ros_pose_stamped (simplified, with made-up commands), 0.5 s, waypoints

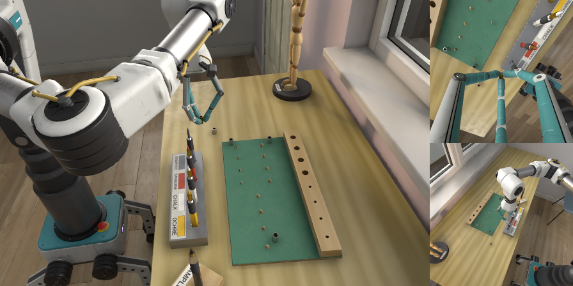R 507 -153 909, 1 0 -100, -100 7 -1, 5, tips 0 -9 199, 7 5 199, -8 4 199. Base. Camera 499 -843 1411, 4 76 -65, 99 -12 -8
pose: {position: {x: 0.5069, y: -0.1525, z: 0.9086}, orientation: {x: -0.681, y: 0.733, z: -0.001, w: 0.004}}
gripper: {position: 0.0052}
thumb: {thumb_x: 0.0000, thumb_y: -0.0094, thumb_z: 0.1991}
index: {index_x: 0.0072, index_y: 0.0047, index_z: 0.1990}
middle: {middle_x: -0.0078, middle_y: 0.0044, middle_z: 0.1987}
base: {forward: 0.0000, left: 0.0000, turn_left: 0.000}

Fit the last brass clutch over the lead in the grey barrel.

pose: {position: {x: 0.4692, y: -0.1600, z: 0.9160}, orientation: {x: -0.681, y: 0.733, z: 0.002, w: -0.001}}
gripper: {position: 0.0003}
thumb: {thumb_x: 0.0000, thumb_y: -0.0027, thumb_z: 0.1971}
index: {index_x: 0.0003, index_y: -0.0004, index_z: 0.1960}
middle: {middle_x: -0.0011, middle_y: 0.0003, middle_z: 0.1960}
base: {forward: -0.0001, left: 0.0000, turn_left: 0.000}
